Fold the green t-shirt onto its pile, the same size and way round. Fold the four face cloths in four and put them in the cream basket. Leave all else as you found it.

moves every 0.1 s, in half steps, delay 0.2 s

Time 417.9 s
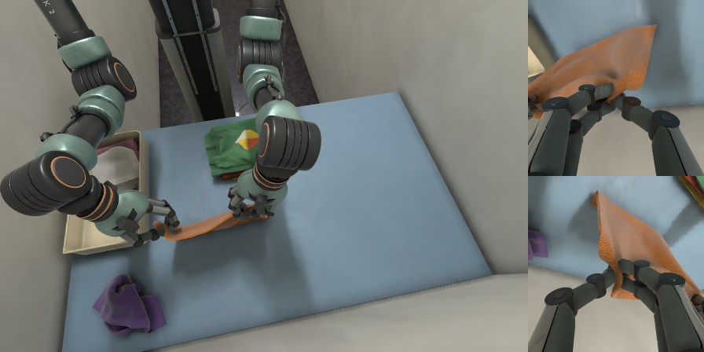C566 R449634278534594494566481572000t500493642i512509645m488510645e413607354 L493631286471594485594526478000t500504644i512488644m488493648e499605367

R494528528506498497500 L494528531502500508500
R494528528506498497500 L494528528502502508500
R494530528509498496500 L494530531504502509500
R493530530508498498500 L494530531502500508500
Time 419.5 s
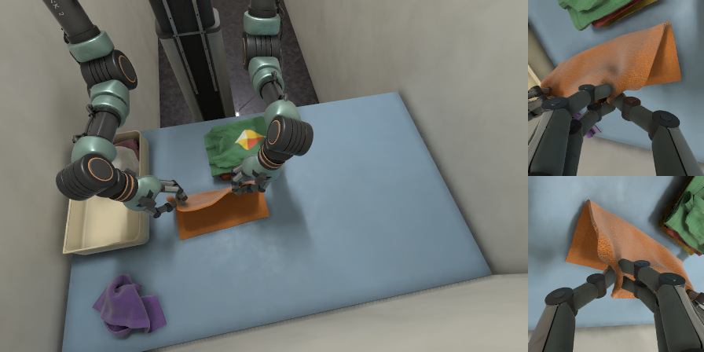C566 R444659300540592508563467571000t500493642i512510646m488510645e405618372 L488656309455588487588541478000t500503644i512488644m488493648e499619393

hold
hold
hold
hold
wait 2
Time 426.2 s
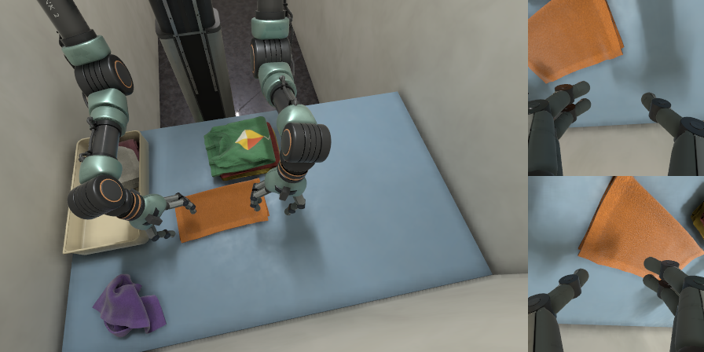C566 R445667290538593503559474577066t500458646i512541647m488541647e405616366 L508651295480596479597516479061t500539646i512462647m488462647e506616383

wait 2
R497498501
R495498497500502500500 B498500502
R489498494 B496501505
R484498491498504499500 B494501509
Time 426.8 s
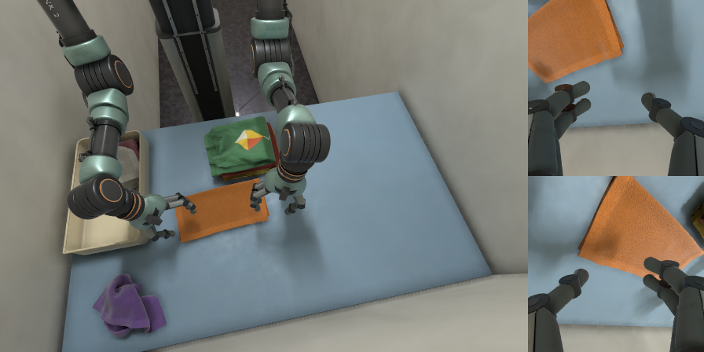C566 R445667290538593503559474577066t500458646i512541647m488541647e405616366 L508651295480596479597516479061t500539646i512462647m488462647e505616383

R479496488498504499500 B492501511
R476498482500506500500 B490501513
R472498480500506500500 B489501515
R469498478500508500500 B488501518
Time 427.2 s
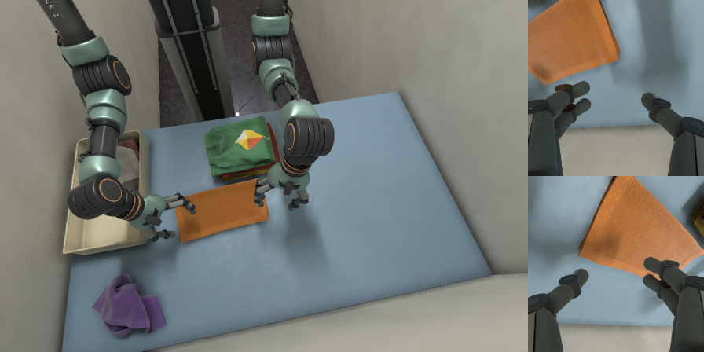C566 R445667290538592502559474577066t500458646i512541647m488541647e403616366 L511651298480596478597516482061t500539646i512462647m488462647e506616387

R464498474500508500500 B486502520
R463498473500508500500 B485502521
R461496472500508500500 B485502522
R459496471498510499500 B484501522
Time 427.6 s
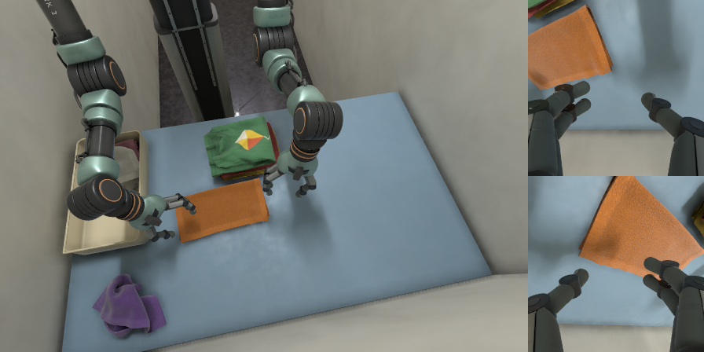C566 R445667290538592503559474576066t500458646i512541647m488541647e401615365 L516651307482596477598516486061t500539646i512462647m488462647e507616395

R457498470500510500500 B484502523
R457498470500510500500 B483502524
R460496469500508500500 B484502523
R459498471499508502500 B484502522
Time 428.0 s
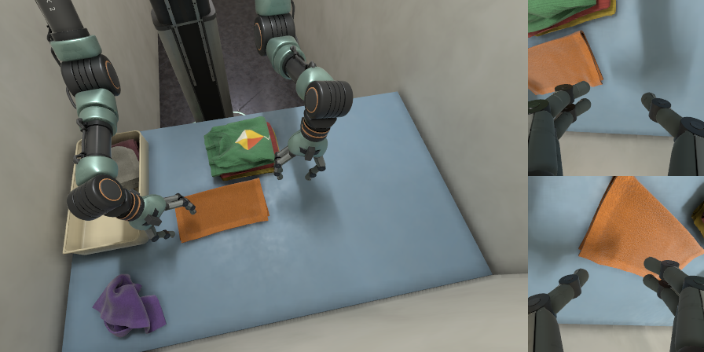C566 R445667290538592503559474576066t500458646i512541647m488541647e398614364 L523651319483596476598516493061t500539646i512462647m488462647e509616406

R461498472497508501500 B485502521
R466498475498508499500 B486501520
R469498478500508500500 B487501518
R470498479500506500500 B489501517
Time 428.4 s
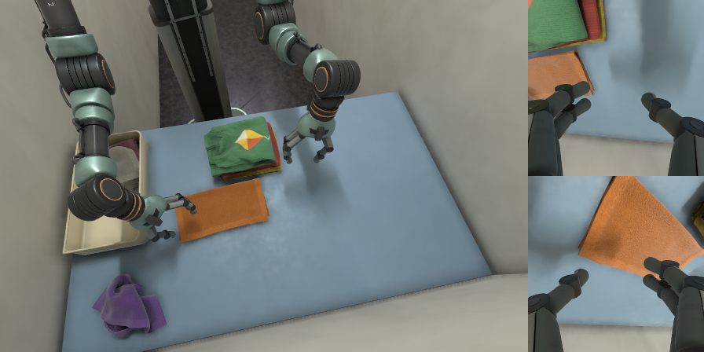C566 R445667290538593502559474577066t500458646i512541647m488541647e397612364 L530651331485596475599516499061t500539646i512462647m488462647e509616418

R474498481500506500500 B490501515
R479498484 B492501512
R483498489500504500500 B493501509
R489498494 B495501506
